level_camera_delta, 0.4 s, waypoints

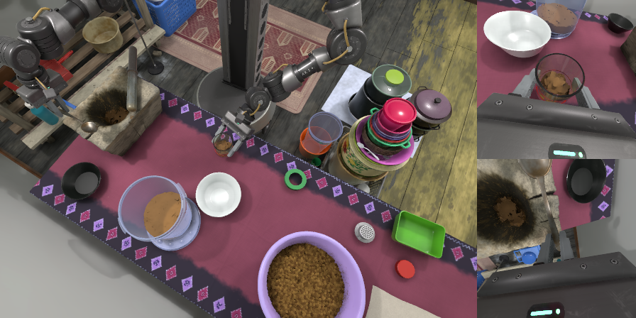R -567 697 425, -6 98 -18, -49 -18 -85, 13. L -58 838 360, -58 53 -62, -73 0 68, 69. Base. Camera 1614, 0 94 35, 100 0 0

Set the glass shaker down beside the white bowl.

R493514505520499493487 L500500500500500500490 B500500500
